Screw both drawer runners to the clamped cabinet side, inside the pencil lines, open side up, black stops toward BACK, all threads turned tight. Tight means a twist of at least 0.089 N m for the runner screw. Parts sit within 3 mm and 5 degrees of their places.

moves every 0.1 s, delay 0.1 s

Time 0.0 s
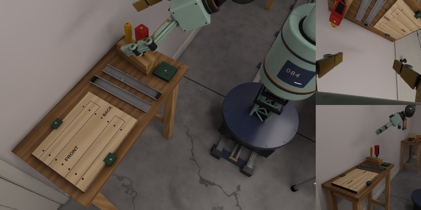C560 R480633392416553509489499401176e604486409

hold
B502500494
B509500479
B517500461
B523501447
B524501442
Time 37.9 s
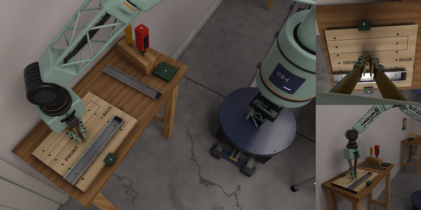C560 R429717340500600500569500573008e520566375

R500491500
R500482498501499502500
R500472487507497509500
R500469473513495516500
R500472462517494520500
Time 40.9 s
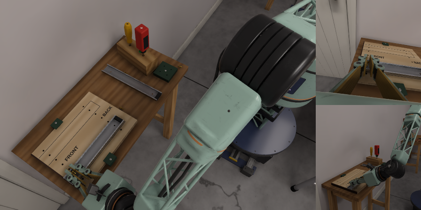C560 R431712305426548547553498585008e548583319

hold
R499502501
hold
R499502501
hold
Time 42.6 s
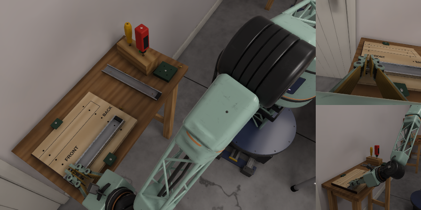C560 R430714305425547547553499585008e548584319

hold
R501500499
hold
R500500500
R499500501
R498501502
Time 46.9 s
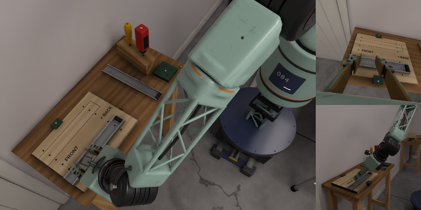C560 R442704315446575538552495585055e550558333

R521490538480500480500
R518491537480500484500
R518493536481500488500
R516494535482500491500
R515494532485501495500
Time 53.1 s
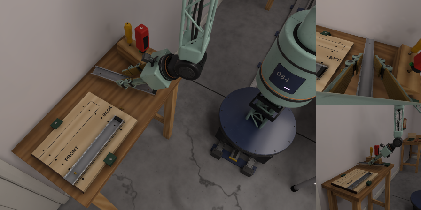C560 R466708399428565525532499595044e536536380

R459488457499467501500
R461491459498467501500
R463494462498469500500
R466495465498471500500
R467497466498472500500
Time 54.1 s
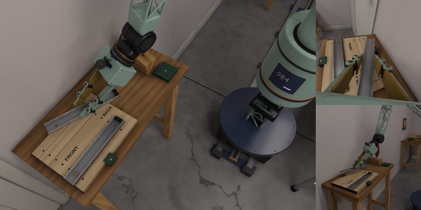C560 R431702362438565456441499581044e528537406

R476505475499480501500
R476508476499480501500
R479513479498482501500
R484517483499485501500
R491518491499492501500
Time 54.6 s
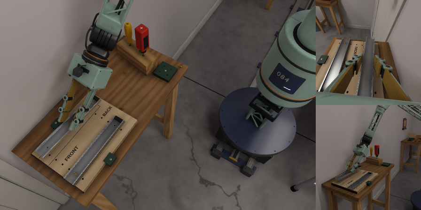C560 R420707350457566438418500557044e519550410

R497515497
R500508500
hold
R501500500
hold
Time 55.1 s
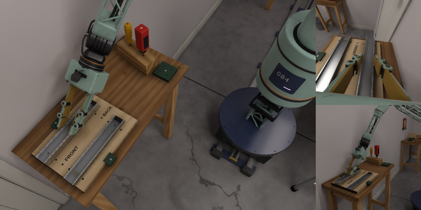C560 R418712348459564435415500553044e515558411

hold
R501503499500499500500
R501506498
R500507499
R500505500
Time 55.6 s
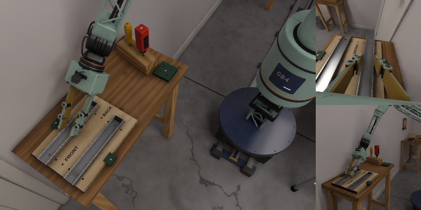C560 R419714348460565435415500552044e515558410

hold
R500501500
hold
R500500500
hold
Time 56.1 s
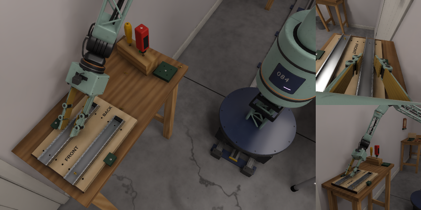C560 R419715348460564435415500552044e514560410

hold
R500500500500500500512
hold
hold
hold
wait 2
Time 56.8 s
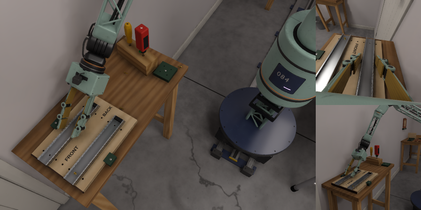C560 R419715348460564435415500552056e514560410

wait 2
R501492502
R503484506500500500461
R504475514502504500500
R503475523504510499500
R504476538507518497500
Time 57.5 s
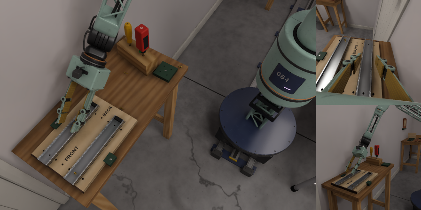C560 R419708352457565437417499556051e517554412

R507482554510525495500
R513488560512527493500
R517493559512527491500
R522497558512527488500
R527499559512527485500
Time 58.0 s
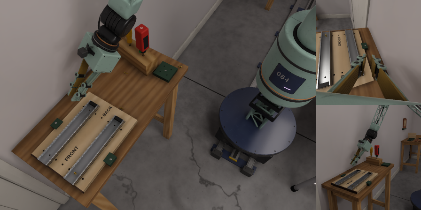C560 R424701379444577469446496584017e529535413

R530500556513526481500
R532502552514526479500
R532503546510525479500
R531502542505524481500
R536506539500522482500
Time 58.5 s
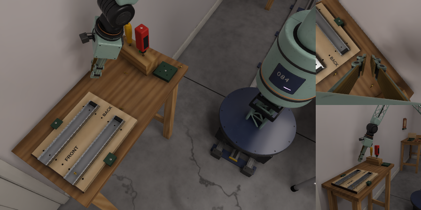C560 R440701405465593503485491598017e537526411

R540511536497523481500
R541515532494523480500
R535518521493519482500
R525519512493513486500
R513519505
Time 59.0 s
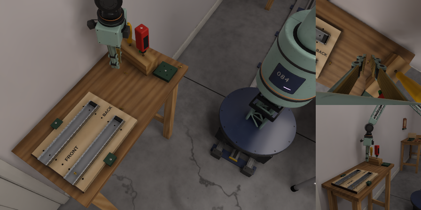C560 R458707421495600502519499598017e534528421

R505516502499502496500
R501507500
hold
hold
hold
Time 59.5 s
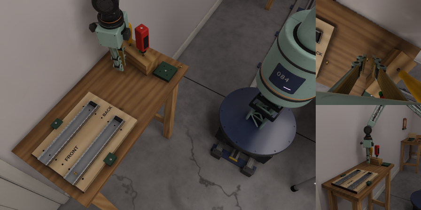C560 R460712422500600500522500597017e530533424

R499508500500503500500
R499516499500505500500
R499521499500504500500
R500518500
R501512500
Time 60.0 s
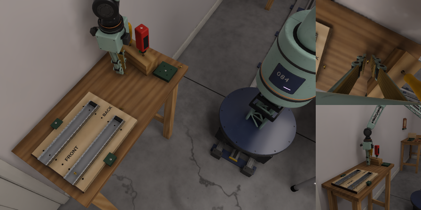C560 R460719421500600500527500596017e527536424

R500508500
R500502500
R500501500
hold
hold
R500501500500500500491
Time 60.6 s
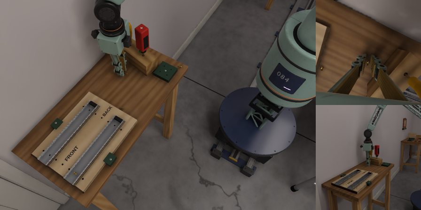C560 R460721422500600500527500596017e526539424

hold
hold
hold
R500501500500500500497
hold
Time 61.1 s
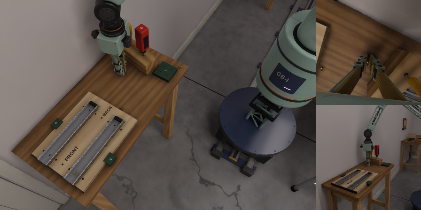C560 R460721422500600500527500596008e526539424

hold
R500493500
R499484498
R491475486
R482474471
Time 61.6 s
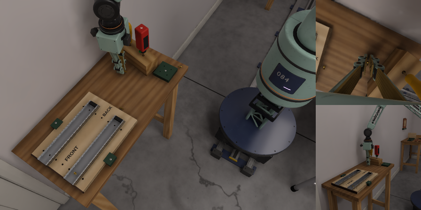C560 R460717421500600500527500596008e527537424

R474478458
R470481451501501501500
R468485448503503506500
R467487447505504512500
R468488447506505516500
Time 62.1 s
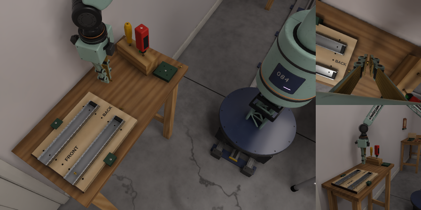C560 R446707398496600503530498595008e529536410

R468490448507506517500
R468491449507506517500
R468492449506505517500
R469493450506505516500
R469494450507505516500
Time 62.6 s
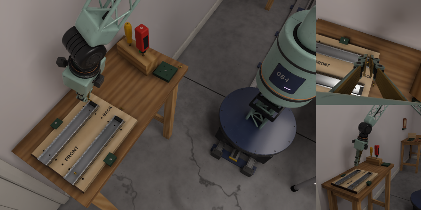C560 R430702372471594516540497592008e533537388

R468494449507506517500
R467495448507506518500
R466496446508506519500
R465498444508505518500
R466501446506504515500
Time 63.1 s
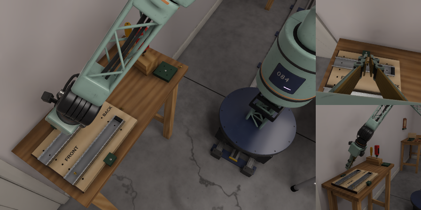C560 R415699346451581531551498586008e534550364

R468503451
R474508459
R480512469
R488516481500498503500
R494516493
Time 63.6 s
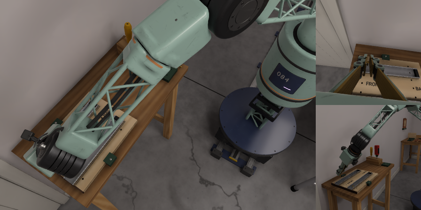C560 R402702324445576536554499584008e531571347

R498512499
R499506501
hold
hold
hold
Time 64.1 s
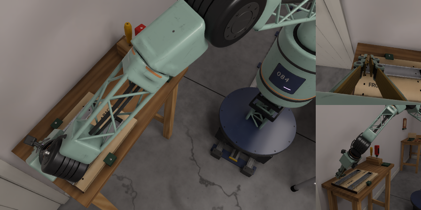C560 R401706324443574536553500585008e530575346

R502505498504500507500
R504510497508500513500
R506514494511500517500
R505512495511500517500
R505510495509500515500
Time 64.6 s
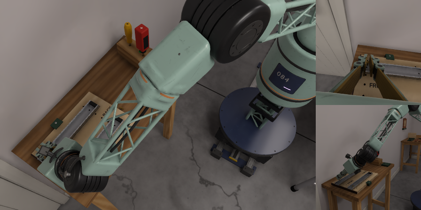C560 R403710323432560542553501585008e532580340

R504507496507500511500
R502504498504500506500
hold
R500500500501500501500
hold
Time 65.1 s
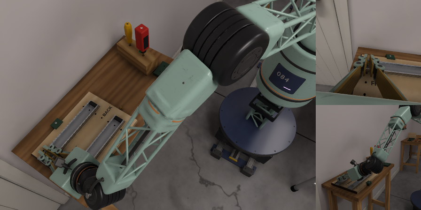C560 R404713321425548546552501585008e534588333

hold
R500501501
R499503501500500499500
R499503501
R499502501
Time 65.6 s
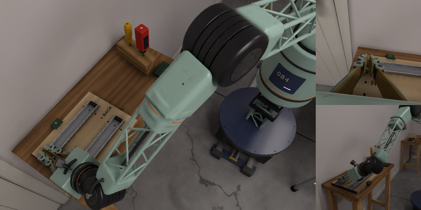C560 R404713322425548546552500585008e533589333

hold
R499501501
R499501501
R499502501
hold
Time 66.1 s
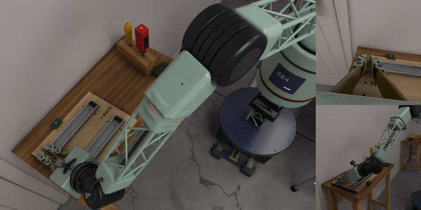C560 R403714322425548546552500585008e533590333

R499503501
hold
hold
hold
R500502500
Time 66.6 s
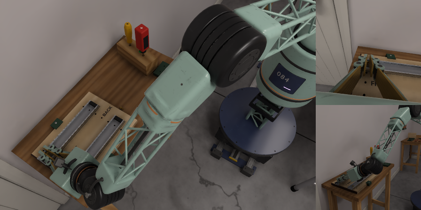C560 R403714322425548546552500585008e533590333

R501502499
R502502498
R503502498
R503502498
R504501498
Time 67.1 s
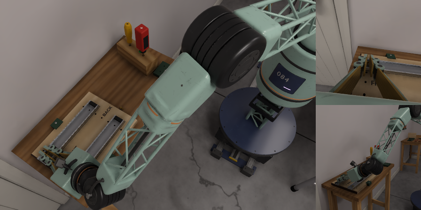C560 R404715322425547546552501585008e533590333

R503501498
hold
hold
R500500500500500500500
hold
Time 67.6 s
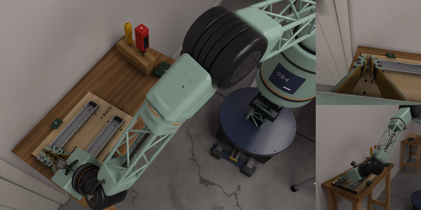C560 R404715321425547546552500585008e533590333

hold
hold
R500500500500500500508
hold
hold
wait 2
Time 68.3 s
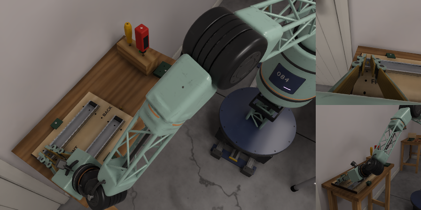C560 R404715321425547546552500585016e533591332

hold
R503493498499500499500
R509485498500499497500
R520479505507495489500
R529481515514490480500
R535485524517487474500
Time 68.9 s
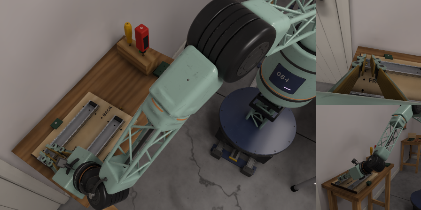C560 R408710321426550545550495587016e536583333

R537489528517485471500
R537493529517484471500
R537494530516484471500
R537495530514483472500
R537496532512482472500
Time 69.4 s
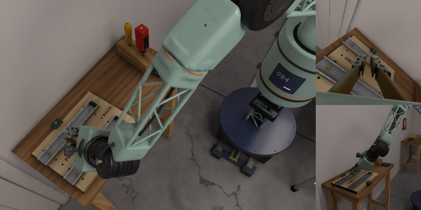C560 R427705335439566544511453587016e541559343

R537497532511481472500
R537497532510481473500
R537497532509480474500
R537497531507479475500
R536498532505478476500
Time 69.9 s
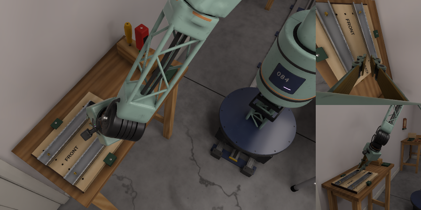C560 R445703351456580540458442570016e544542356

R536499533504478477500
R536499533503478478500
R536499532502478479500
R537499532501477480500
R536499532500477482500
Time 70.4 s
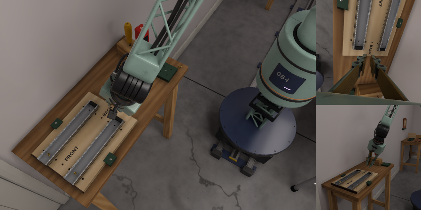C560 R464702367472591532417460540016e547529371

R536500532499477483500
R536500533498477484500
R536501532498476485500
R537501532497476486500
R536501532497477488500
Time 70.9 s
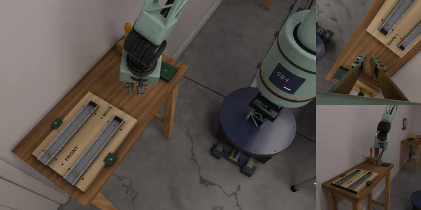C560 R482702384485596522401485500016e550519386

R536501533496478489500
R536502533496477490500
R536502533496477491500
R536503532496477492500
R536502532496478493500
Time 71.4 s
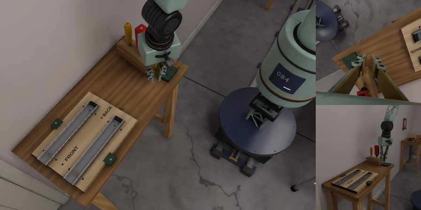C560 R500703400494599512408499460016e553511402

R536504532496479494500
R536504532496479495500
R536506531496479495500
R535507531497479496500
R533509529498480497500
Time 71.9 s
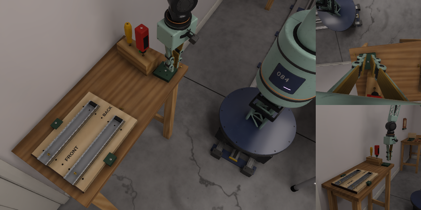C560 R518704417499600503430501428016e555508418

R528511524499482499500
R521514518499486500500
R511515509500492500500
R504513503
R501508499
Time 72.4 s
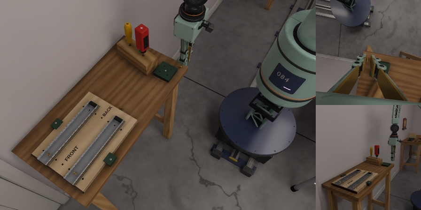C560 R531711428499600499452499412016e552510428

hold
hold
hold
R499508501500499500500
R499515501500498500500
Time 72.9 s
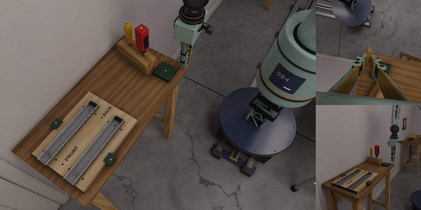C560 R531713428500600500453500412016e550512428

R499520501
R500518500
R500512500
R500507500
R500502500
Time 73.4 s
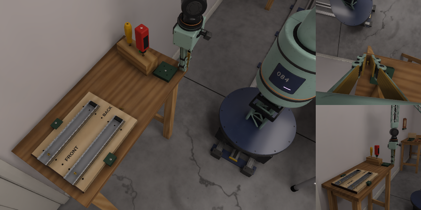C560 R531721428500600500454500411016e542519428

R500501500
hold
R500500500500500500492
hold
hold
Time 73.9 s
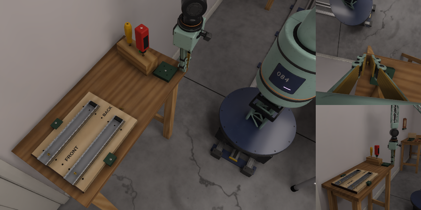C560 R531721428500600500454500411015e542519428

hold
hold
hold
R501492500500500500497
R499483499500502501500
R489474493499513508500
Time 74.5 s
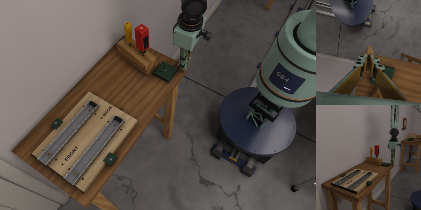C560 R531719428500600500454500411008e543518428

R476473487498526515500
R466473481496534517500
R458475477495538517500
R453478474493539515500
R451480473492540515500
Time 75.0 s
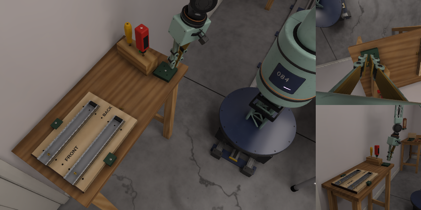C560 R516706420476597501418480446008e554508422

R449483473490540514500
R448485471489540514500
R448487471488539515500
R448489471487539515500
R448491471486538515500
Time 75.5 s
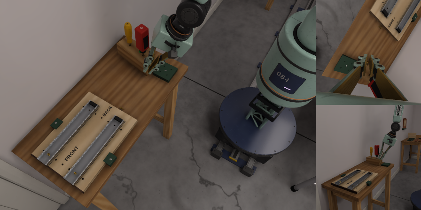C560 R490698405457590508412456517008e557508407

R448492472486538515500
R448494471485538516500
R448496471484538516500
R449498472483538516500
R450500472482537516500
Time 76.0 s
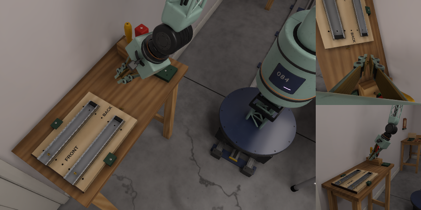C560 R464695390446582519458454578008e552515391

R450503472482537517500
R450505473482537517500
R452509473481536516500
R456513476481534516500
R465518480484528514500
